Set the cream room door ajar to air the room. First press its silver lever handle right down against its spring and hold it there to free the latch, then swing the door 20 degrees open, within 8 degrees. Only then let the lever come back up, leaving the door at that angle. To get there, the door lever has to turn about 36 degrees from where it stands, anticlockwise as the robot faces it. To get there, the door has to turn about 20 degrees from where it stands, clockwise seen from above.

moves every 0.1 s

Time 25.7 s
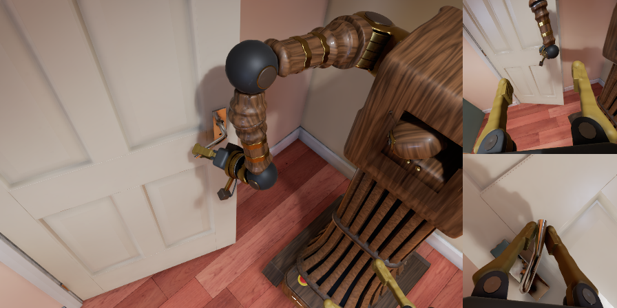C555 R479714402426535558447416484012e514619385 L551668300444516582582498557100e637604269

R493484498491500522500
R494483499491500522500
R495482499491500522500
R496481499492499522500
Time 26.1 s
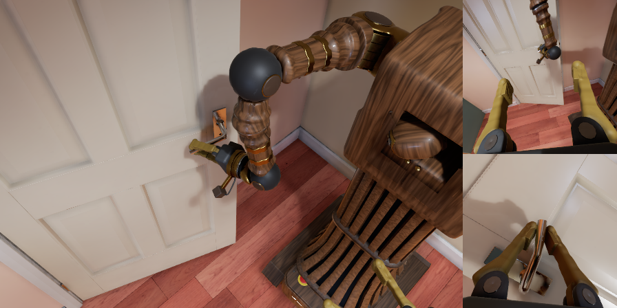C555 R477708401419521555471405493012e516621382 L551668300444516582582498557100e637604269

R497482500493500519500
R499485500494500516500
R499490501496500510500
R500494501
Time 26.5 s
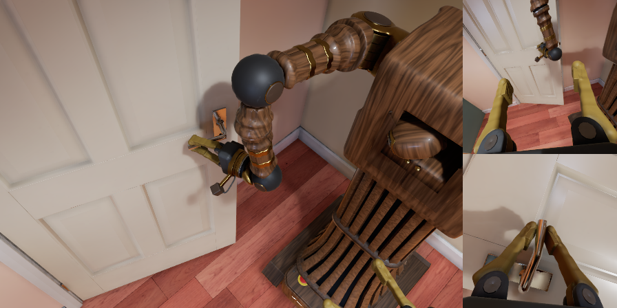C555 R476704401416510554488401500012e517623379 L551668300444516582582498557100e637604269

hold
hold
hold
R500499501500500500535
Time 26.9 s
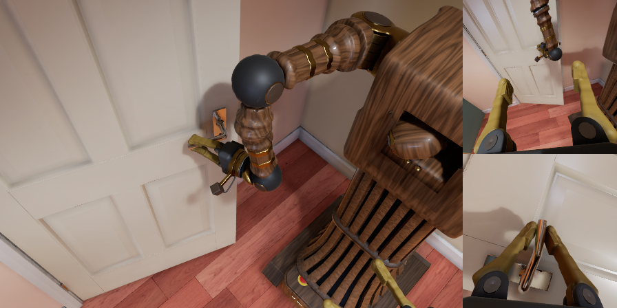C555 R476704401416510554489401500012e517623379 L551668300444516582582498557100e637604269

hold
hold
hold
hold
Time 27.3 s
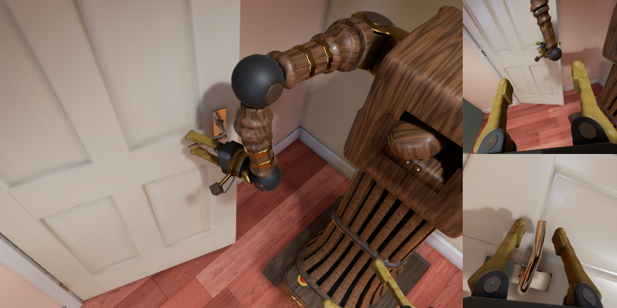C555 R476704401416510554489401500047e517623379 L551668300444516582582498557100e637604269

R502499500
R504499499500500500526
R511498495
R518497490500500500540
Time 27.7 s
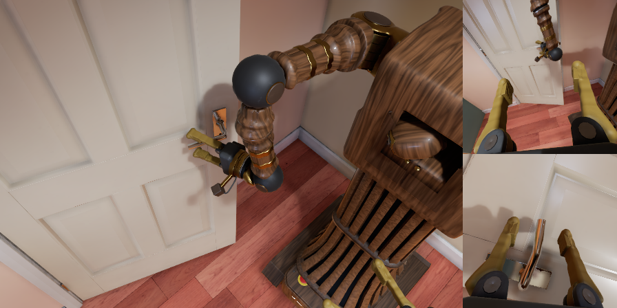C555 R477703400416510554488401500078e517622379 L551668300444516582582498557100e637604269

R528496480500500500532
R536496472
R539496467
R538496468e525504473
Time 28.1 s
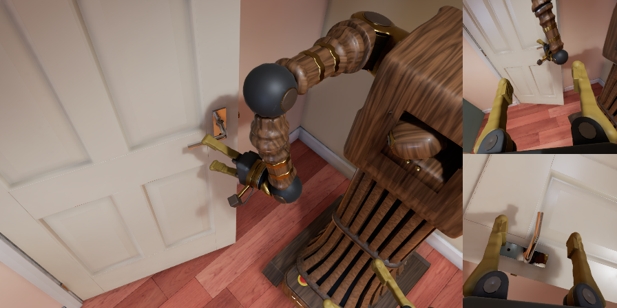C555 R488702391416510554488401500100e522622373 L551668300444516582582498557100e637604269

R532497473e529502472
R525497480e525502477
R516498488
hold
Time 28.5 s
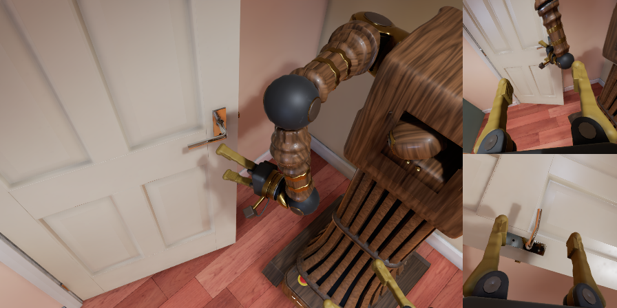C555 R496701384416510554488401500100e530622366 L551668300444516582582498557100e637604269

hold
hold
hold
R502500501
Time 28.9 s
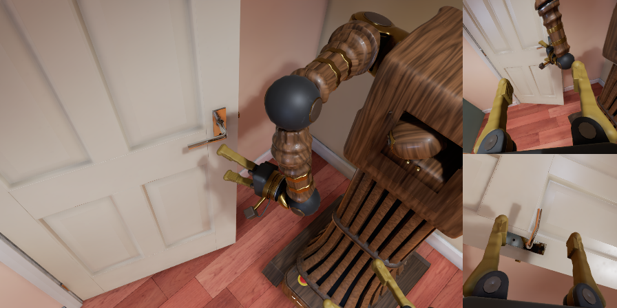C555 R496701384416510554488401500100e531622365 L551668300444516582582498557100e637604269

hold
hold
hold
hold
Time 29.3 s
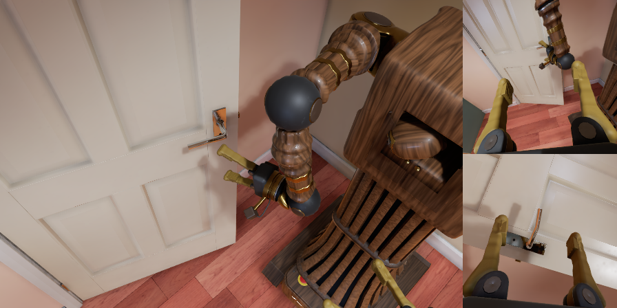C555 R496701384416510554488401500100e531622365 L551668300444516582582498557100e637604269

hold
hold
hold
hold
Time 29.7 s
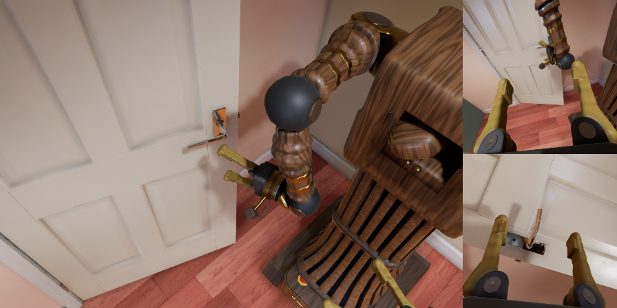C555 R496701384416510554488401500100e531622365 L551668300444516582582498557100e637604269

R501499501
done
